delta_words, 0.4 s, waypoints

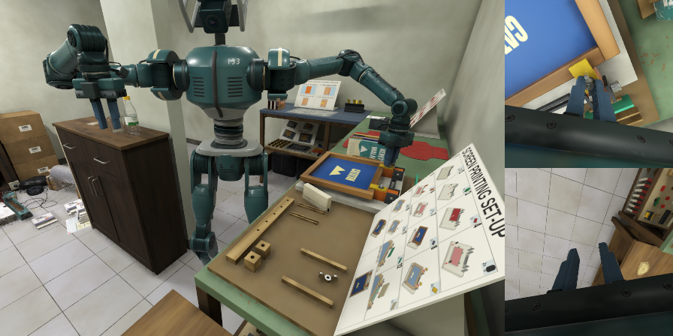R -399 157 639, 0 100 -1, 100 0 -9, 29. L 528 361 824, 0 100 0, 98 0 22, 12. Base. Camera 450, 0 42 91, 100 1 0

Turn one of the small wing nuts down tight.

R right 0 tipaway 0 L left 1 near 1 cw 56 close 12 B501500500
